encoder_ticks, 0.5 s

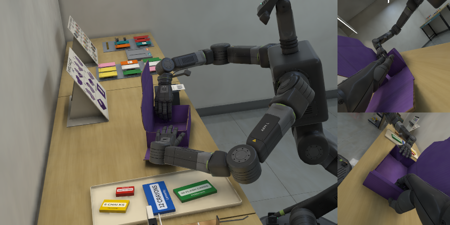R joints 92 39 -83 79 116 -67 -58, 549 -127 833, 0 4 -100, -2 100 4, 17, tips 15 35 122, 21 67 126, 4 67 125, -13 67 121, -28 67 109. L joints 59 49 -55 82 135 -65 -85, 507 151 798, 3 -56 -83, 3 83 -56, 29, tips 56 -104 74, 27 -142 98, 4 -153 102, -18 -145 97, -40 -123 85. Torso joints 183. Base. Camera 258 1755 1643, 14 -91 -38, -99 -12 -8
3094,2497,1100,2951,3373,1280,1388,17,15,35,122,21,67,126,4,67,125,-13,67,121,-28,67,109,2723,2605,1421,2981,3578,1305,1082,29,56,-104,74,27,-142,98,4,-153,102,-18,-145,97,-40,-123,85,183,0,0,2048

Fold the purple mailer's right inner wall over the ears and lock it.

3094,2496,1100,2949,3373,1279,1388,0,19,65,108,21,46,118,5,57,121,-12,59,120,-28,63,109,2726,2604,1404,2980,3552,1310,1094,14,56,-104,74,27,-126,112,4,-153,102,-18,-145,97,-41,-119,90,182,0,0,2048
